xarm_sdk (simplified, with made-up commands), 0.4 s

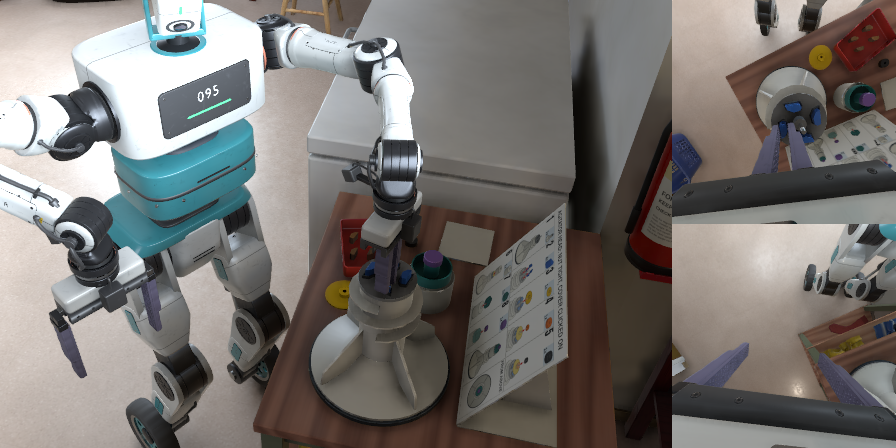R 357 -363 978, 0 0 -100, 0 100 0, 128. L 576 39 1007, 0 0 -100, -27 96 0, 16. Base. Camera 1111 -635 1881, -53 54 -66, 70 71 2
right.set_servo_cartesian([357.3, -362.6, 978.0, 180.0, 0.1, 179.9])
right.set_gripper_position(850)
left.set_servo_cartesian([576.0, 38.6, 1007.1, -180.0, -0.2, -164.4])
left.set_gripper_position(106)
base.move(0.0, 0.0, 0.0)

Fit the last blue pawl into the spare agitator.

right.set_servo_cartesian([357.1, -362.4, 978.3, 180.0, 0.1, 179.9])
left.set_servo_cartesian([568.4, 43.2, 1066.8, -180.1, -0.2, -164.4])
left.set_gripper_position(293)
